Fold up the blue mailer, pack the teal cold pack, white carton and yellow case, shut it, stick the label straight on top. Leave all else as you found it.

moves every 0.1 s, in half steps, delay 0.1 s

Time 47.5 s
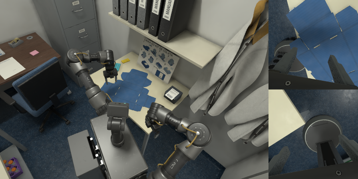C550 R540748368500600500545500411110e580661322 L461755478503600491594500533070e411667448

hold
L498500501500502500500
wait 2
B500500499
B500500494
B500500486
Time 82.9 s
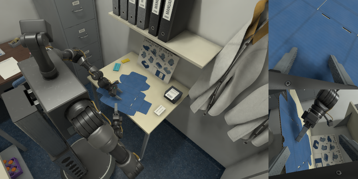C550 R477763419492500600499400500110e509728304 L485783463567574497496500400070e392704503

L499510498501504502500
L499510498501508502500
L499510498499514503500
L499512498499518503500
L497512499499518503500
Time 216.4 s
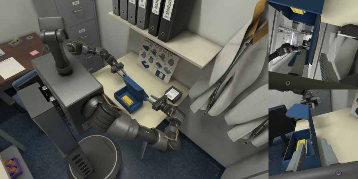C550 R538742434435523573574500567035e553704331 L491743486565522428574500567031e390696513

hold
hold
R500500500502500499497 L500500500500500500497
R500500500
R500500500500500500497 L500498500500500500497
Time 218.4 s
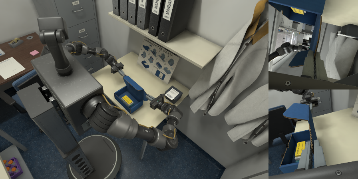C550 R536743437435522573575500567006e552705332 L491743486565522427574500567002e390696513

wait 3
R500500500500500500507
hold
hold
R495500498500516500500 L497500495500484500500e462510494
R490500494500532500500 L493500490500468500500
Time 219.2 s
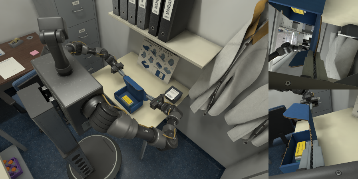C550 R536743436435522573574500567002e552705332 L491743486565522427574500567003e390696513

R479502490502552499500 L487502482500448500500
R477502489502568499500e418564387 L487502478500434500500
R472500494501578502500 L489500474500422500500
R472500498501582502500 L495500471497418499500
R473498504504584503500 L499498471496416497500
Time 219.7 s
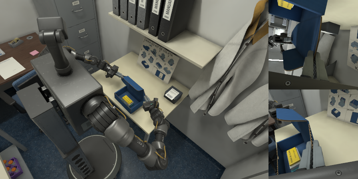C550 R532743434475523594597499526003e536717308 L489743483591523465536499593003e366705504

R471498505504584503500 L504498471498418496500e489610383
R472498507503582501500 L506498472498420496500e523628348
R473500509503578501500 L506498472498424496500
R473504509504576503500 L506502472496424497500
R470508506501574502500 L503508470496426497500
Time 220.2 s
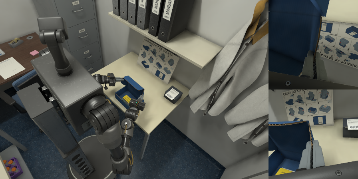C550 R526743436549521584587499450003e476744318 L489743476589521539460499592003e369739459

R467512501501556502500 L498514468499444498500
R468516494500532500500 L492516466500468500500
R469520491502512499500 L488520470502488499500
R470524488502504499500 L485524469501496497500
R469530486502500499500 L485530469
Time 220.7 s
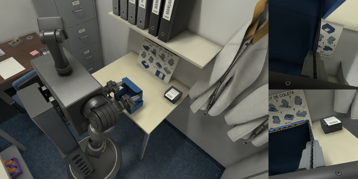C550 R519745434575519563564500423003e451742332 L488745470570519568430500572003e380745431

R471534485499496498500 L483532470502504499500
R471538485499496498500 L484538472502504499500
R474540488499496498507 L485540474502504499500
R477542489501496497500 L487542478502504499500e479498503
R482542491 L489540481503506501500
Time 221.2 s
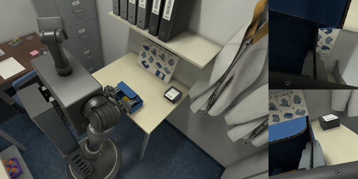C550 R513752430577515562563501422004e447741326 L482753464570515570429501571003e374744427

R488540490499494498500 L489538487503508501500
R493536490 L492536493
R496528493498494501500 L494526496501506502500
hold
hold
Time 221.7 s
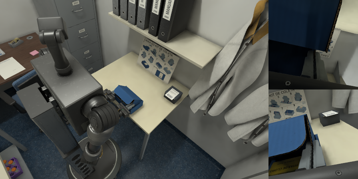C550 R511760427575512565565501424003e449741321 L479761462573512568432500573003e370743429

hold
R500506500496500500515
R502508499
R504508498
R503506496
R496500491
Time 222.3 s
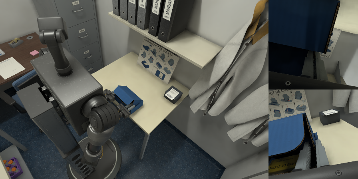C550 R511762426575513565566500425018e450741321 L479761462573512567432500574003e370743429

R482498482498498501500
R464494467
R453490454498494501540
R461486448498482501540
R479482443496464502540e572482382
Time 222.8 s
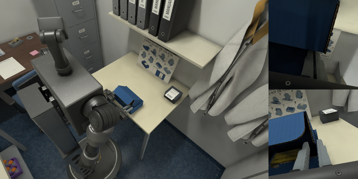C550 R504760419572515567568499427029e447737309 L479761462573512567432500574003e370743429

R503478443495446503540e640474358
R517476443493432504540e695454357
R525474447491426504540e733428375
R526476454489426505540
R527474478491424509540 L500502500
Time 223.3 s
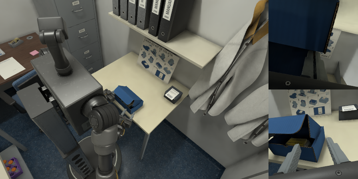C550 R505754405529521593595498470058e494723277 L479761462573513567432500574003e370743429

R529474506492424511536
R532476538490426516500
R534476559489426519500
R535476572488428521500
R533474573488430521500
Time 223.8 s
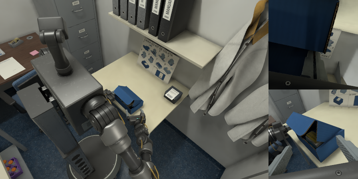C550 R511749409472527592596508527099e530710285 L479761462573512567432500574003e370743429

R521478570491440518500
R503486565494454514500
R481498561495472509500
R464506553
R456514546
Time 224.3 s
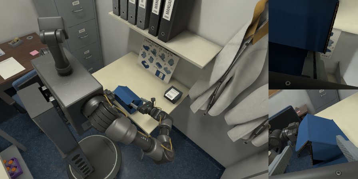C550 R514745426431525568572524565099e547709319 L479761462573512567432500574003e370743429

R458514541
R468512531
R479506521
R490504512
hold
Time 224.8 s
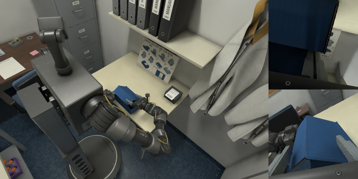C550 R505748435430526567571524566099e544715328 L479761462573512567432500574003e370743429

R500500500
hold
hold
R501506497500498500490 L500502500498500501490
R502512495 L498502501498500501516
R502512495501500497500 L495502504
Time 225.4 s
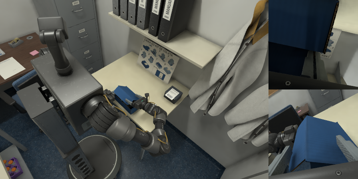C550 R505749435430526567571524566099e544715328 L479761462573512567432500574003e370743429

R498510496503500496500 L493502508498498501500
R498510496505500496500 L495500507
R498510496505500496500 L495500504
L491498495
R499504498 L481496485
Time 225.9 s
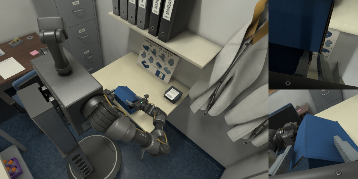C550 R505751434431525567572519567089e543715327 L478762463573513568432500573019e368743430

R499502498497500499500 L464492468498502501500
L452492461499506503500
L453490472498520505500
L462490494496536511500
L473490527494554519500e417448672
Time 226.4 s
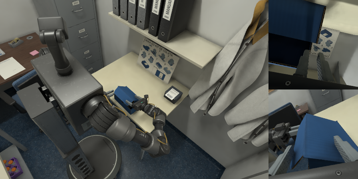C550 R505751434431526567572519567089e543715327 L469760456576515563436500577019e358740429

L484490548492568524500
L492490560491576527500
L498494559493578526500
L516500559496580524500
L539506561500580522500
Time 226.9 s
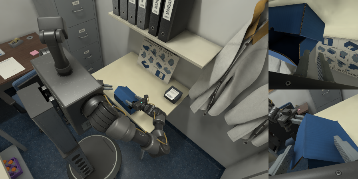C550 R505751434431526567572519567089e543715327 L466757466593534512488498599019e344718481

L566512566503582521500
L583518564504582518500
L590516561503578516500
L587514551504572513500
L590516529503562512500
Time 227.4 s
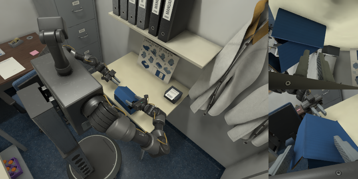C550 R505751434431526567572519567089e543715327 L481761481574548453555498584019e372701509

R500502500 L600522504504550509500
L599528474503534505500
L592532452502522504500
L568532444501512502500
R500502500500500500495 L542524446503506501500
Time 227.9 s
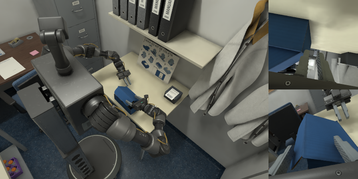C550 R505751434431526567572519567089e543715327 L504768480548553430582501557019e419696506

R500502500501500497500 L518518460
R501504502505500493488 L506510472
R503506501510500488500 L501504488
R504510503511500486491 L500500496
R507510505514500484500
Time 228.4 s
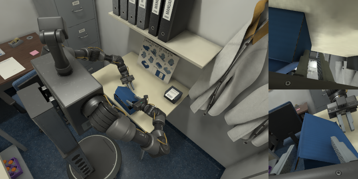C550 R505752434432526569573512568071e543715326 L510772471546554429584500555019e426699501

R504512505516500483493
R504512505517500480500
R501516502517500480495
R501516502517500480500
R499518498515502481500
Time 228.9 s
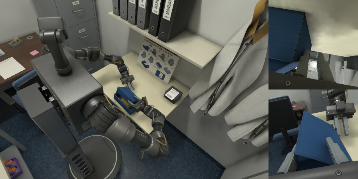C550 R506754435435526572573492568057e542716325 L510772471546554429584500555019e426699501

R499518498515502481500
R498518496514500484500
R498518496513500485500
R498520496511502486504
R496518495508502489500
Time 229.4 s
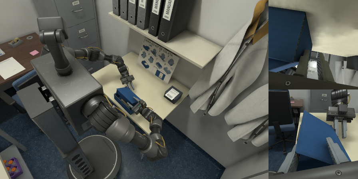C550 R505758435439525575570472566057e540718323 L510772471546554429584500555019e426699501

R496516495505502493500
hold
R499506498499500498500
hold
hold
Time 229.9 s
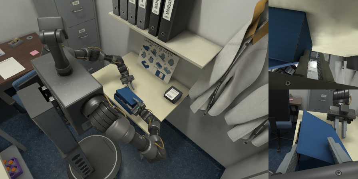C550 R504761434441525577569465564062e539719321 L510772471546554429584500555019e426699501

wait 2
R495498494485500514508
R490494489472500529500
R491494491468500534500
R494498496471500532500
R496504497472500529500
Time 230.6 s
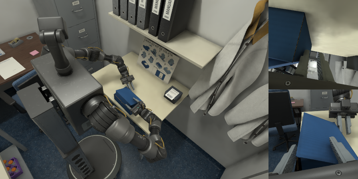C550 R503760433438526574573484567070e540718322 L510772471546554429584500555019e426699501

R497508499473500527500
R497510499477498525500
R497512499481498520500 L501498502
R498514501484500517500 L498490510499500498500
R498514501486500513500 L494478521
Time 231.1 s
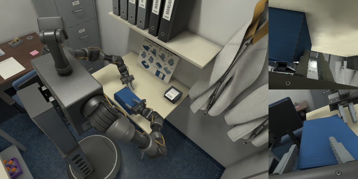C550 R503761432431526568572515567070e540719327 L510771471546554429584500555019e426699502

R500512500489500510500 L477460534497492499500
R500512500492500506500 L456446542497482499500e399488549
R499510498 L434442542500472500500
R497508499 L426438532500468500500
L439452521500474500500
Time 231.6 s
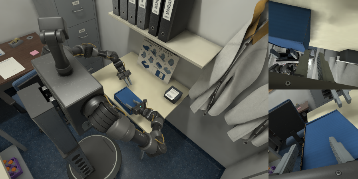C550 R503763432430525567571522567070e540719329 L502761479554553435577500564019e408696510

L463470511499482498500
R501500497 L485488505
R502490495
R505470493
R507454492
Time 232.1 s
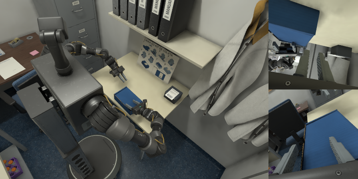C550 R503762432430526567571523566070e540718327 L493754482563553443567500574019e390696513

R507458492e517480485
R505470496
R504486498 L500500500
hold
hold
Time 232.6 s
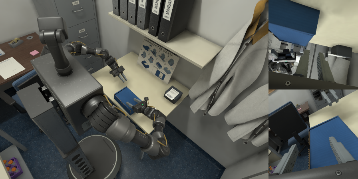C550 R504754431430526566571523566070e543715325 L493754482563553443567500574019e390696513

R513496500506506495460
R530494501514512487500
R555494507525524474500
R576496514533532464500
R589494519537540453500
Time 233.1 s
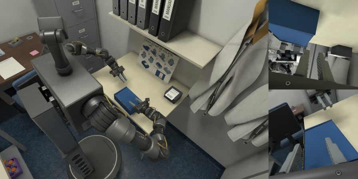C550 R510753431438526574578511561046e542715320 L493754482563553443567500574019e390696513

R595490520536542447500
R596484519531544440500
R596478519524546439500
R594476519518546438500
R594476519513546436500
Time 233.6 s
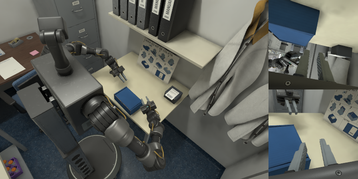C550 R534750436480521596586457527030e536718309 L493754482563553443567500574019e390696513

R594480519504546436500
R593484521500548436500
R589498519494546438500
R585516518489544441500
R579544517483542448500
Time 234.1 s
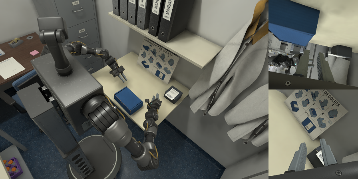C550 R559747441533514593549413496030e527727316 L493754482563553443567500574019e390696513

R572564516480542454500
R568576516479540457500
R563574514478536460500
R547554510482528469500
R530536507488518479500
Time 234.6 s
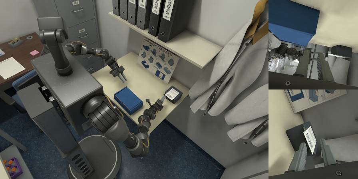C550 R576761445563510577515401501030e518735333 L493754482563553443567500574019e390696513

R513516505495510489500
R504508500
hold
hold
hold
